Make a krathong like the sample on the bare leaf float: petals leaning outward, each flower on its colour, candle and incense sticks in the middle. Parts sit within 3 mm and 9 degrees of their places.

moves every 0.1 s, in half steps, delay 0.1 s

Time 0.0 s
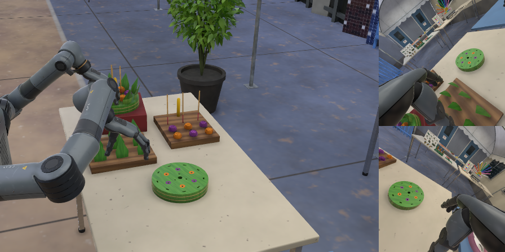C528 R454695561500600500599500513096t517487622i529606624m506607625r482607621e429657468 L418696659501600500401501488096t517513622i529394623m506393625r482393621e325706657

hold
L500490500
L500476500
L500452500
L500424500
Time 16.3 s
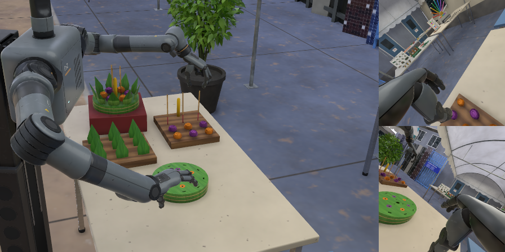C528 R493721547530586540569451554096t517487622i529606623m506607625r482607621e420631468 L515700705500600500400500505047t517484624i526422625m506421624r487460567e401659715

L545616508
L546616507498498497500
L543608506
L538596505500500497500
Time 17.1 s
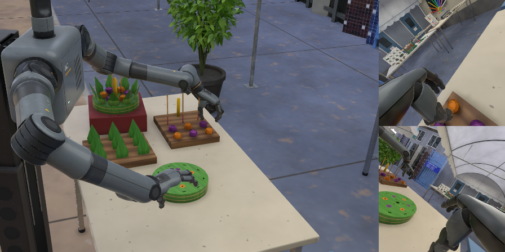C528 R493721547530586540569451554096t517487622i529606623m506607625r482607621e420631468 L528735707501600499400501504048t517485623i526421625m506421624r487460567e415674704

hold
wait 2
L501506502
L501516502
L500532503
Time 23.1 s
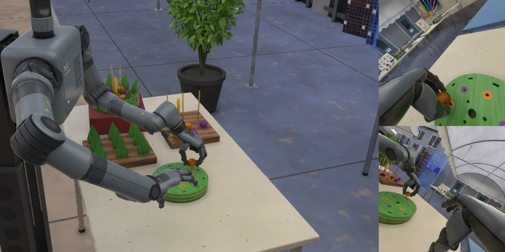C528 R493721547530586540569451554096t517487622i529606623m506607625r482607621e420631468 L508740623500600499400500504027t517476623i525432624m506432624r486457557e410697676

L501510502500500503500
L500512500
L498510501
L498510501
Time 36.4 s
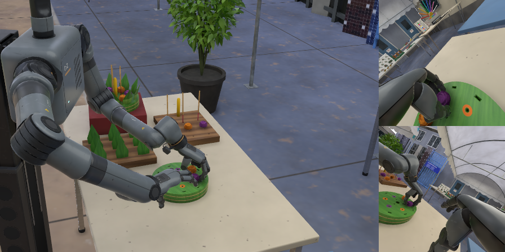C528 R493721547530586540569451554096t517487622i529606623m506607625r482607621e420631468 L511749609500600499400501503034t517478624i526428624m506427624r486458556e416699667

Lr500502508
Lt500501500i500499500
L500494500r500500504
L500480500
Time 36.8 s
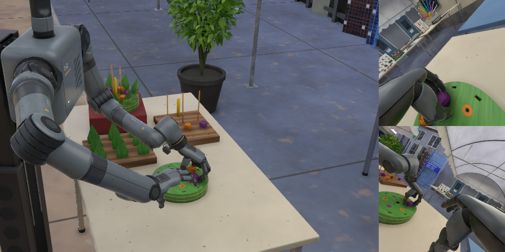C528 R493721547530586540569451554096t517487622i529606623m506607625r482607621e420631468 L511748609500600499400500503041t517482624i526425624m506425624r487460564e416699667

L500466503r500500502
L499458506
L500462522t500503500i500496500m500496500
L504474548500498500500
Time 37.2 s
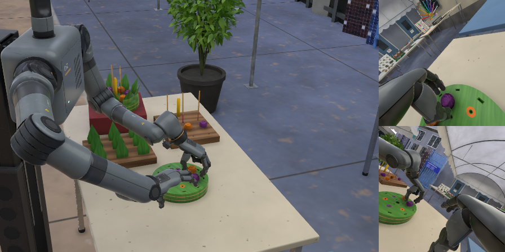C528 R493721547530586540569451554096t517487622i529606623m506607625r482607621e420631468 L511742610501600499400501503041t517482624i526425624m506425624r487460567e416699668

L508484578500492500500t500503500e487488544
L511488602500486500500
L511490617500480500500
L512494621500476500500
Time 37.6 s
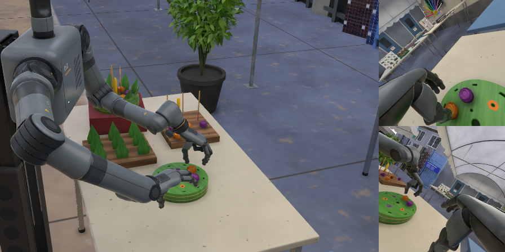C528 R493721547530586540569451554096t517487622i529606623m506607625r482607621e420631468 L513737628501600499400501495047t516485624i526421624m506421624r487460567e411696679

L510496622500474500500
L510496622501474502500e481482535
L510496622503474500500e487482534
L512496621502474499500e489484527
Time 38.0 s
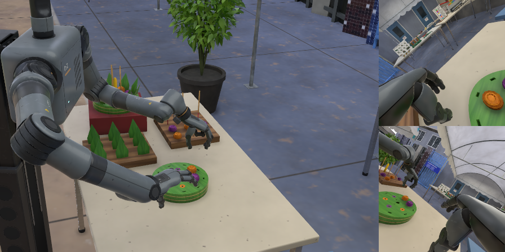C528 R493721547530586540569451554096t517487622i529606623m506607625r482607621e420631468 L515736655501600499403500477048t516485624i526421624m506421624r487460567e407692686

L512498621502474499500e492486523
L513498623502474499500
L510498622501474502500
L510498622501474502500
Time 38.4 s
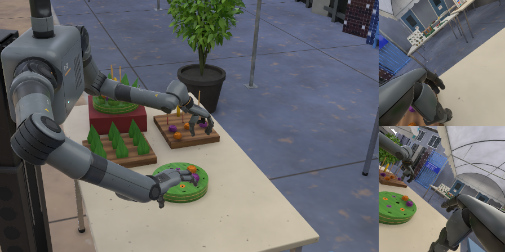C528 R493721547530586540569451554096t517487622i529606623m506607625r482607621e420631468 L518736681501600499409501458048t516485624i526421624m506421624r487460567e406689691

L512498621502474499500
L512500621502476499500
L510500612502480499500e518480522
L508500602502486499500
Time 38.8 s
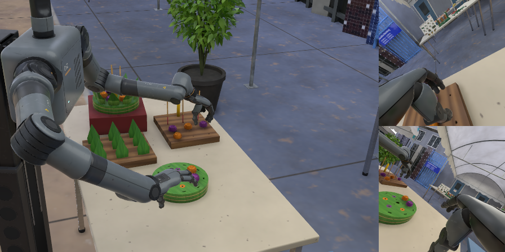C528 R493721547530586540569451554096t517487622i529606623m506607625r482607621e420631468 L520736708501600500418501442048t516485624i526421624m506421624r487460567e409686694

L507496583502492499500
L505498553
L502498528
hold
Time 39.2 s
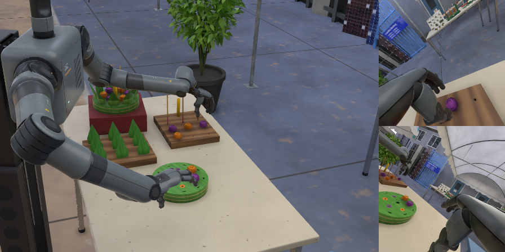C528 R493721547530586540569451554096t517487622i529606623m506607625r482607621e420631468 L522735723501600500421501438048t516485624i526421624m506421624r487460567e412683697

hold
hold
L500502500
hold
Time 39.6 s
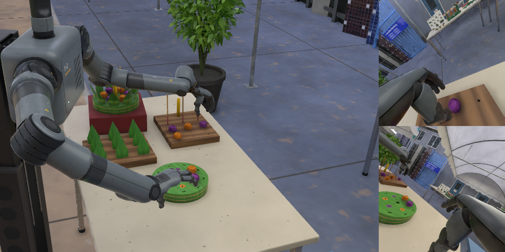C528 R493721547530586540569451554096t517487622i529606623m506607625r482607621e420631468 L522735724502600500421502438048t516485624i526421624m506421624r487460567e412683697

L500508500
L500516497
L500532497498498501500
L502544499
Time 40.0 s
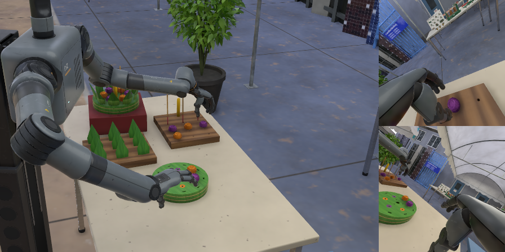C528 R493721547530586540569451554096t517487622i529606623m506607625r482607621e420631468 L522738723501600500421501438048t516485624i526421624m506421624r487460567e413684695

L502552499
L500548500
L499536498
L500522500
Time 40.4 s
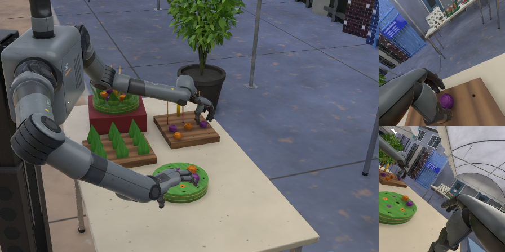C528 R493721547530586540569451554096t517487622i529606623m506607625r482607621e420631468 L522749723501600500422500438048t516485624i526421624m506421624r487460567e415686692

L500510500
hold
hold
Lt500496500i500503500m500503500
Lt500494500i500505500m500505500
